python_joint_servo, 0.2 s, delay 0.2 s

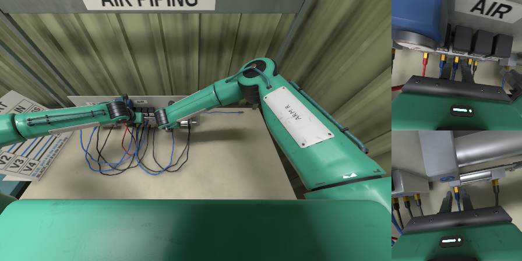R joints 92 -8 -123 83 -117 61 -74, 604 136 73, 49 0 -87, -1 -100 0, 24. L joints 82 61 -104 114 48 -58 68, 604 312 114, 50 0 -87, 0 -100 0, 24. Torso joints 746. Base. Head 0 53. Camera 130 3 669, 60 0 -80, 0 -100 0
right.servo_j([1.612, -0.138, -2.141, 1.440, -2.040, 1.071, -1.296])
right.gripper.move(0.024)
left.servo_j([1.426, 1.058, -1.809, 1.985, 0.844, -1.013, 1.182])
left.gripper.move(0.024)
torso.move(0.746)
base.move(0.000, 0.000, 0.000)
head.move(0.002, 0.926)

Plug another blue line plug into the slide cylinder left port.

right.servo_j([1.631, -0.134, -2.132, 1.476, -2.036, 1.089, -1.277])
left.servo_j([1.444, 1.079, -1.810, 2.019, 0.852, -1.030, 1.184])
torso.move(0.749)
